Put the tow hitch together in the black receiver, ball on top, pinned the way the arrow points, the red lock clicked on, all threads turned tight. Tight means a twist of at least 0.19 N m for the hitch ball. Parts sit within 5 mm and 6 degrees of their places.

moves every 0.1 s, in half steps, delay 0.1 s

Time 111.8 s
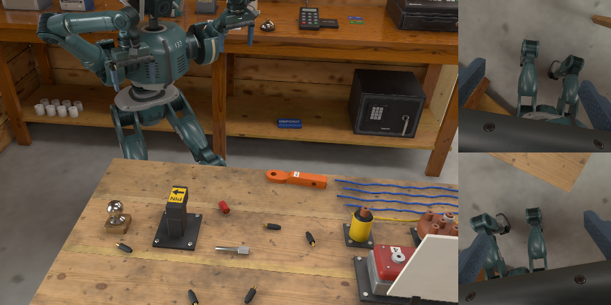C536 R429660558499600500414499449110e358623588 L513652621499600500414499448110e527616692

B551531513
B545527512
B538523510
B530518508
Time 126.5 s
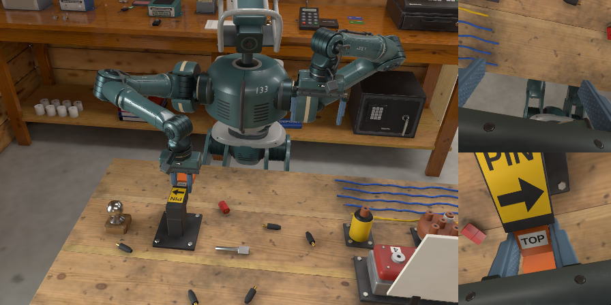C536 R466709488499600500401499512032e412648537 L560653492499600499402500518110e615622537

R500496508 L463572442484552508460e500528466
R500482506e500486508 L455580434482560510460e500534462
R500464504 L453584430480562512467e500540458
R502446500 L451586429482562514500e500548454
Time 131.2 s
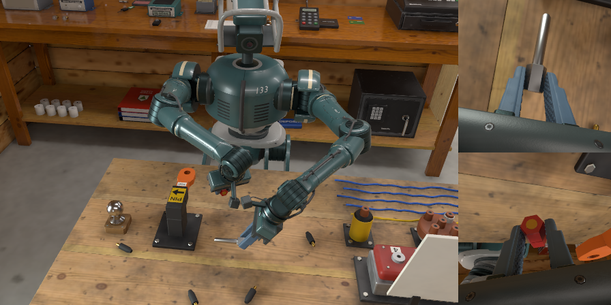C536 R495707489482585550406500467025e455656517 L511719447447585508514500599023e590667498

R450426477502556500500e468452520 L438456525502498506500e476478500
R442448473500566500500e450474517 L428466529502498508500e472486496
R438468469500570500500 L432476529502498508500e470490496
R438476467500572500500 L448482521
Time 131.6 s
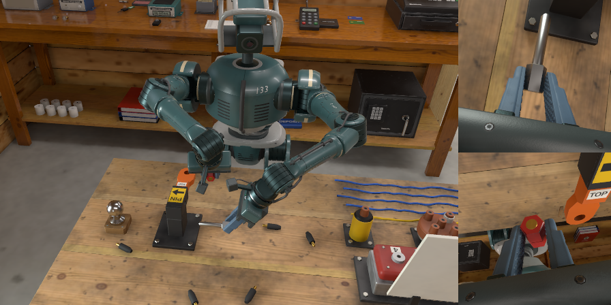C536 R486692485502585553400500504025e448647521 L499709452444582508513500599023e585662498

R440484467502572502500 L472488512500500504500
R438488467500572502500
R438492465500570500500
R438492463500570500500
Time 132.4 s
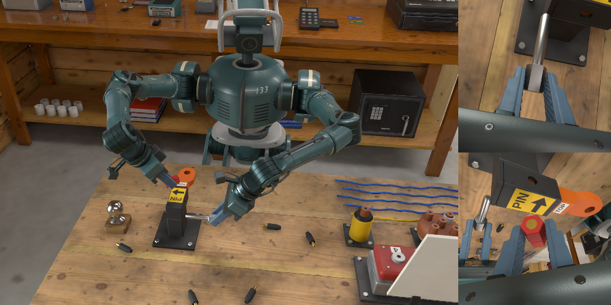C536 R459688470547585525453500588025e423646531 L492707455441581508513500599023e582661498

R436552463500566500500
R442570467500560500500
R458572478500544502500
R472562486500528502500
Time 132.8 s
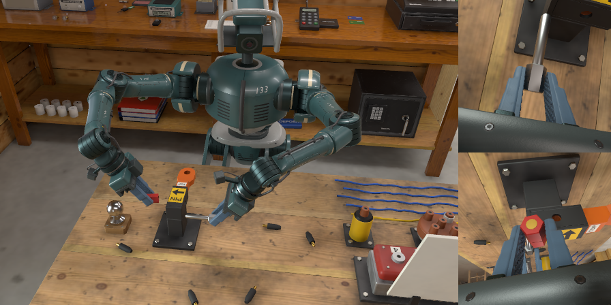C536 R446698463553585500500500600025e411650537 L492707455442581508513500599023e582661498

R488536494500512500500
hold
R500500500
hold
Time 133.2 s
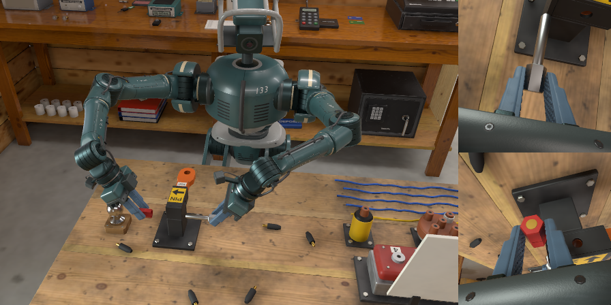C536 R443707461552585494512500599025e408653539 L492707455442581508513500599023e582661498

R500500502 L500498504
R506500516 L506498526500498500500
R510498534498500500500 L512496548
R512496546 L511494558500498500500
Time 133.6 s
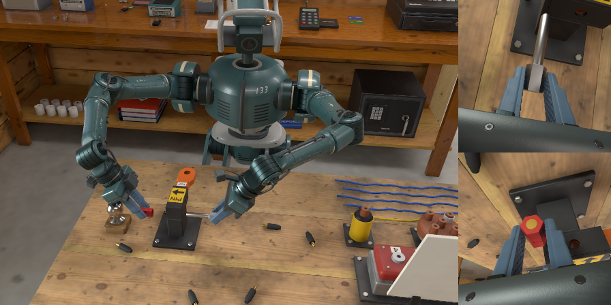C536 R443707463552585494512500599025e408652540 L493707458442581507512500599023e584661498

R514498548 L505494552500498500500e528478510
R512500542 L492498534
R510500534 L482498518
R504500520 L476500508
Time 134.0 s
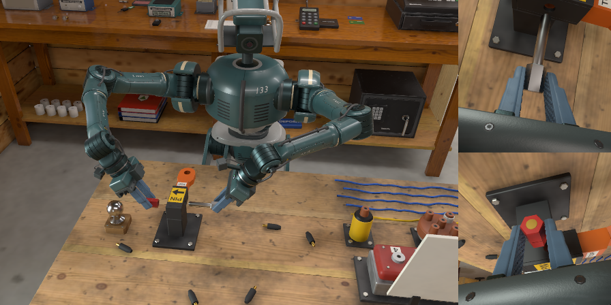C536 R446707472552585493512501599025e401650548 L493706467442581506511500599023e590657500

L478500504
R500498500 L480500502
L482498502
L488498502
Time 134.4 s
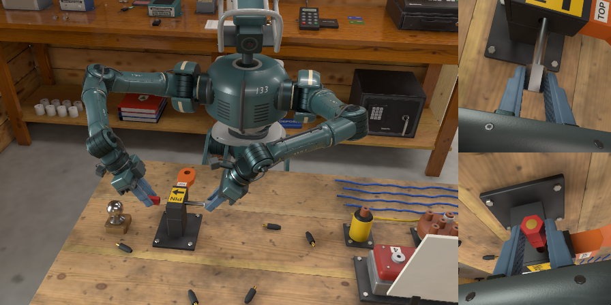C536 R446707474552585493512500599025e400650550 L488707468442581506511500599023e586657499

hold
hold
hold
L488498502
L474498504
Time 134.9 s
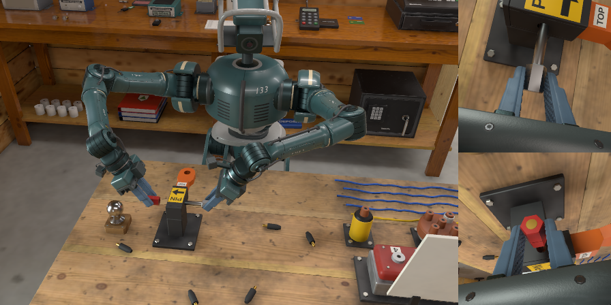C536 R446707474552585493512500599025e400650550 L487706468442581506511500599023e585657499

L464500504
L462500504e464494498
L464500504
R502498500 L468498504
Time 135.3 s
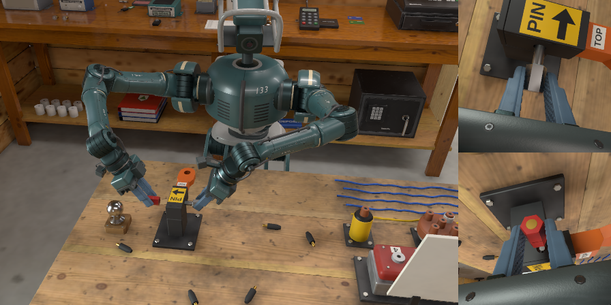C536 R446707474552585493512500599025e400650550 L480707469442581507511500599023e579657498

R508498500 L474498504
R514500498 L482498504
R516500498
R516500498 L496498500
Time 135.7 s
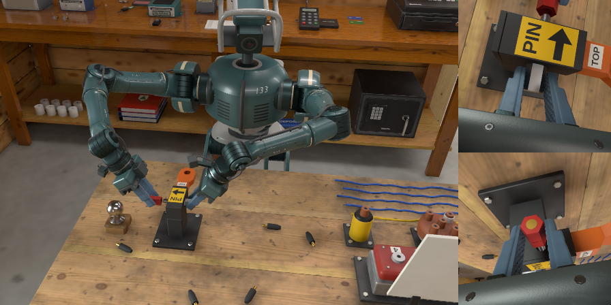C536 R448707474552585493512501599025e401650549 L475706470442581506511500599023e574657498

R516498498
R514500498
R510500500
hold
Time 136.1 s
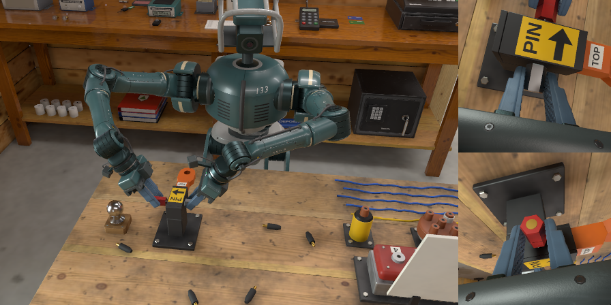C536 R451707473552585493512500599025e402649548 L475706469442581506511500599023e574657498

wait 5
R498500500
hold
hold
hold
R504498500 L492498502
R510498500 L488498502
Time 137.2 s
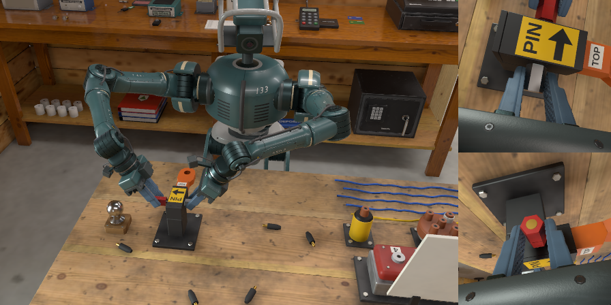C536 R451707473552585493512501599025e402649548 L475706469442581506511500599023e574657498

R514500498 L484498504
R514500498 L480498504
R518500498 L476498504
R524500498 L470498506
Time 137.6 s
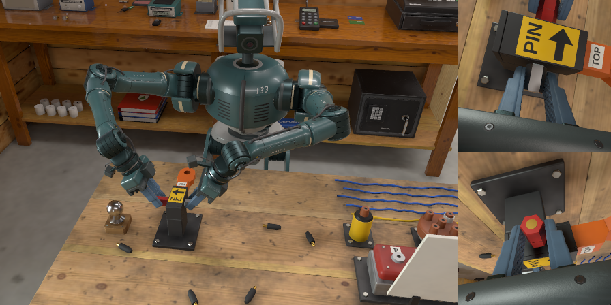C536 R453707473551585493512501599025e402649547 L475706469443582506511500599023e573657498

R528500498 L466498508
R532500500 L464498510
R534500500
L470498508
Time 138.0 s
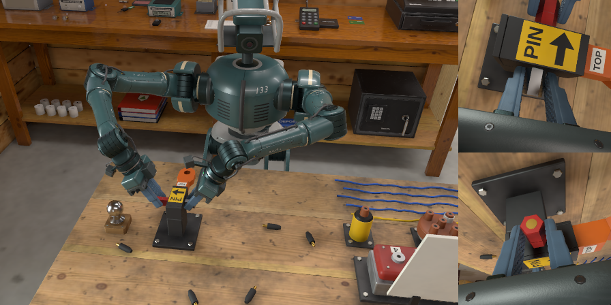C536 R453707473550586493513501599025e403649547 L474707469445583506511500599024e571656498

hold
hold
R522500500 L476498508
R514500502 L484498506
R504500504 L490498506
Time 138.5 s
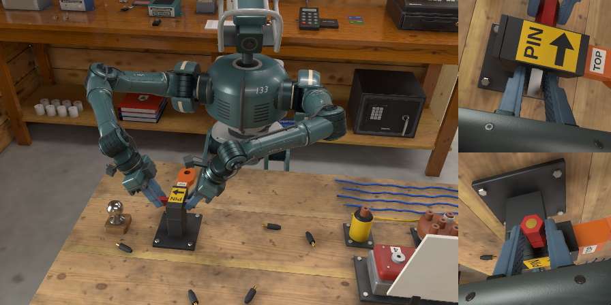C536 R453707473549587493513501599025e403648547 L474707469445583506511500599023e571657498

R496500504 L496498504
L498498504
R494502502
hold
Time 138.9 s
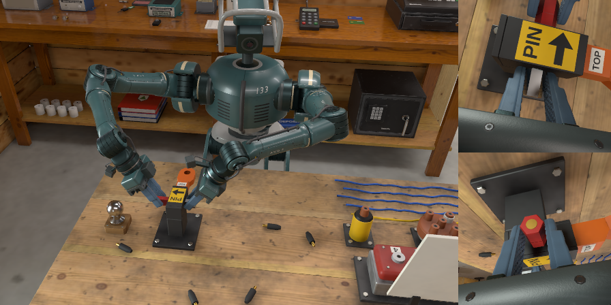C536 R453707473552585493512501599025e402649547 L474707469443582506511500599023e573657498

hold
R496500502500500500526 L498498502500500502526
hold
R498498502 L498498502
R500498500 L498498504
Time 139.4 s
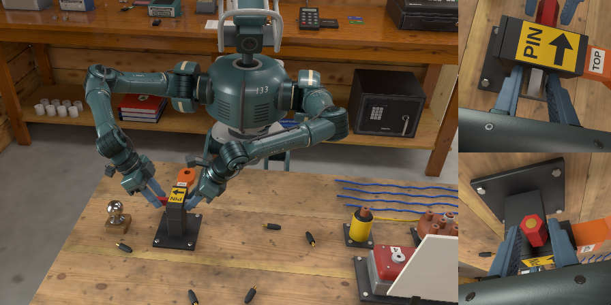C536 R453707473552585493512501599037e402650548 L474706469442581506511501599034e573657498

R500496500
R500494500 L500496504
R498480500 L504484502
R492464500 L508466500e506478506
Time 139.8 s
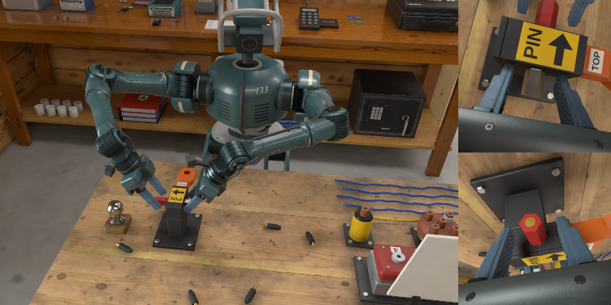C536 R453706473552585493512501599051e402649548 L474706469442581506511501599049e573657498

R486446502 L514448498
R480438502500500504500 L520438498
R460448500502502518500 L532438496
R438470497506502536524 L546444492
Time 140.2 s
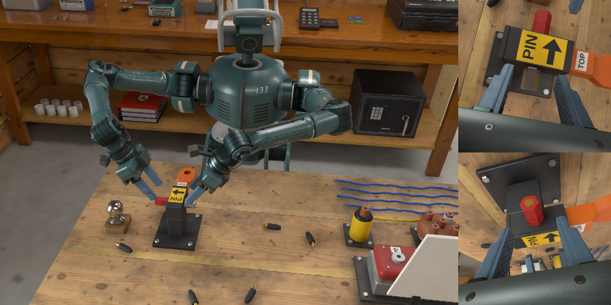C536 R451698473552585493512501599051e402646549 L476698469442581506511500599049e575652500

R420500495509504552500e524478484 L564458491e550482511
R414522493509506560500e524486478 L582472489e564488513
R420530493509506554500e520498478 L594480487e574496515
R436524493508504544500e516500480 L598482485e574502517
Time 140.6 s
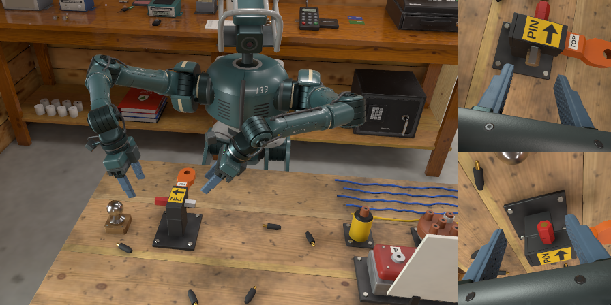C536 R435694473521598497515500599074e407642547 L489687468442581506511500599049e586649502

R462514496504502526500 L598482487e570504519
L596484487500500498500e564504521
L582486489e554504521
L564488491e540504516
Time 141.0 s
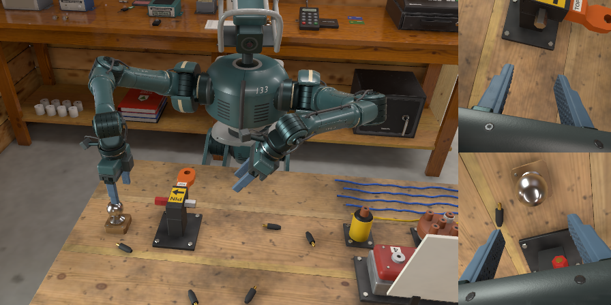C536 R426697472500600500517500599075e409642545 L510683465442581506511500599049e601649506

L536494494
hold
L500500500
hold
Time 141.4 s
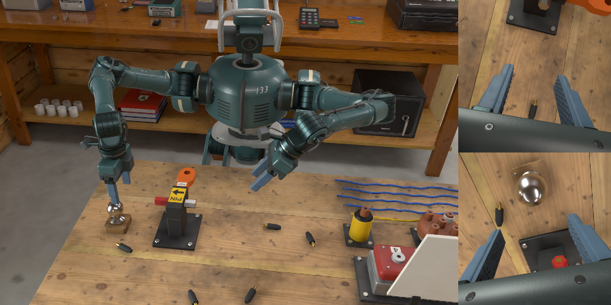C536 R426697472500600500517500599075e409642545 L518681464442581506511500599049e606650508

hold
hold
hold
R502502500
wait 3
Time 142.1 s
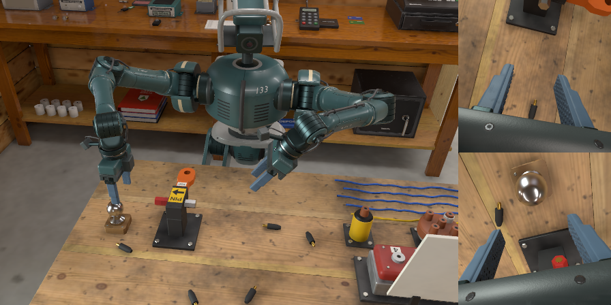C536 R426697472501600500517500599075e409642545 L518682464442581506511500599049e606650508

R482520504
R464542508502500502500e476528508
R458558510e470540508
R468560508
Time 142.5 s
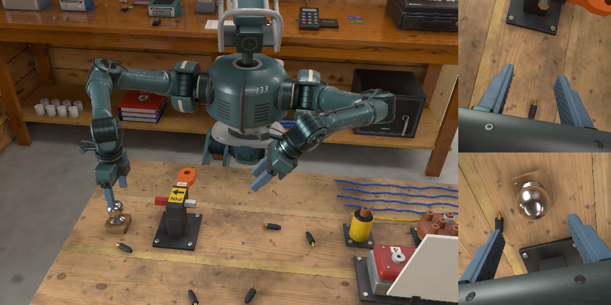C536 R422703473500600500517500599075e406644545 L518681464442581506511500599049e606650508

R484558506
R494556502500498500462
R498550500
R500542500500500500500
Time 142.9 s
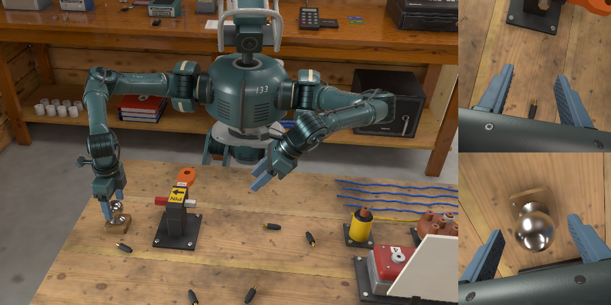C536 R419715474500600501516499599071e403650546 L518682464442581506511500599049e606650508

R500526500
hold
hold
hold
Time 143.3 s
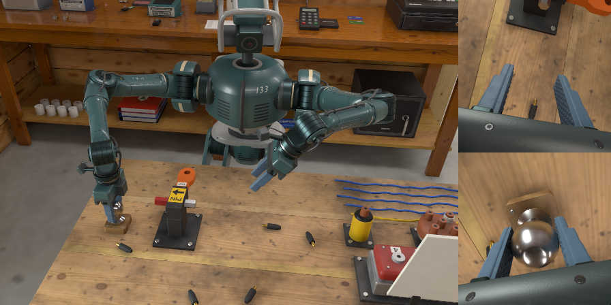C536 R419720474500600501516499599047e402653545 L518682464442581506511500599049e606650508

hold
R500476500
R500450500
R506422500498494500500
R512412506498482500500
R522422512500462500500e508468512
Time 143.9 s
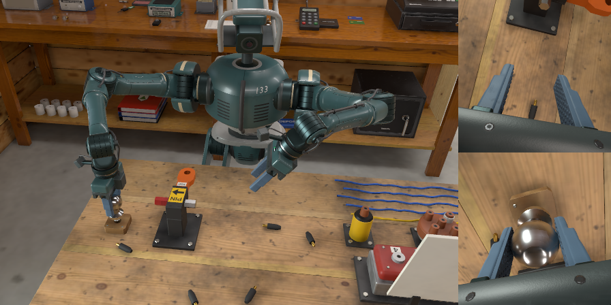C536 R419712474500600501515499599047e403650546 L518682464442581506511500599049e606650508

R532436520500444500500e504474512
R540454524500432500500e500482514
R540464526498426500500e496488514
R540470526500426500500e498492510
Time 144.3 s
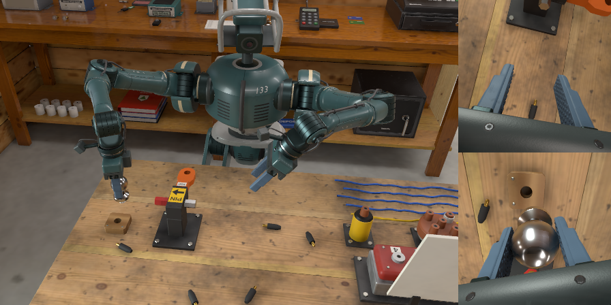C536 R425699477499600500479500598047e403645549 L518682464442581506511500599049e606650508

R540470526500426500500e498494508
R542472526500426498500e498494506
R542472526500426498500e500494506
R542472524500426500500e502492504
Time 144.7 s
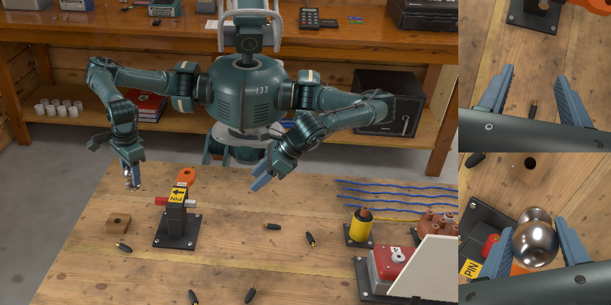C536 R433693483500600500431500573047e402644551 L518682464442581506511500599049e606650508

R542472526500426500500e502494502
R542472526500426500500e502494502
R540474526500426500500e504494500
R542472526500426500500e506492500
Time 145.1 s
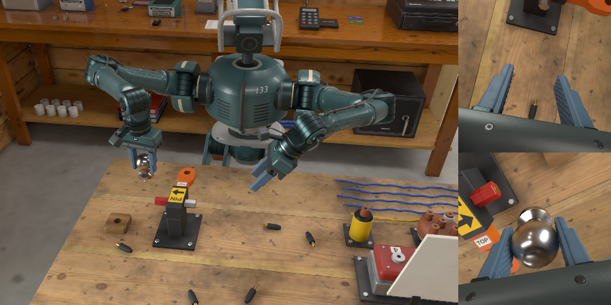C536 R442688488500600500404500527047e403643551 L518682464442581506511500599049e606650508

R542472526500426500500e506492498
R542472526500426500500e506494496
R540474524500428498500e506494496
R534478522500438498500e506494496
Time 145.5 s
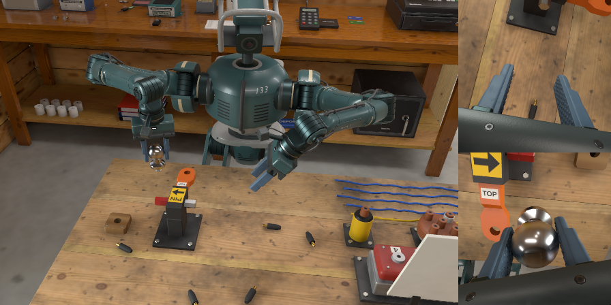C536 R450683493500600500403500474047e404641551 L518681464442581506511500599049e606650508

R526480516500452500500
R514488510500474500500
R506494504500490500500
hold
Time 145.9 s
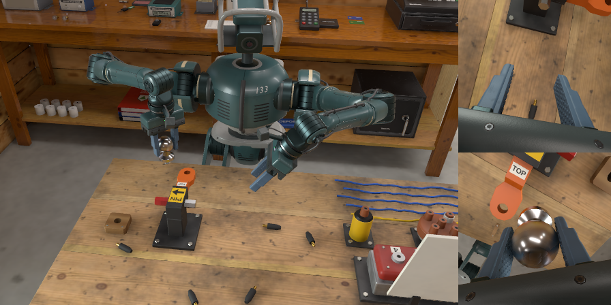C536 R456680497500600500418500442047e405641550 L518682464442581506511500599049e606650508

hold
R516510510
R534526520500502500500
R546538528
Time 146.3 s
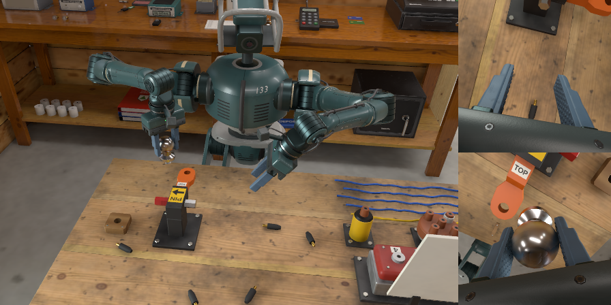C536 R457681498500600500419500441047e405641549 L518682464442581506511500599049e606650508

R550540531
R542536526
R532530520e508498492
R518524512
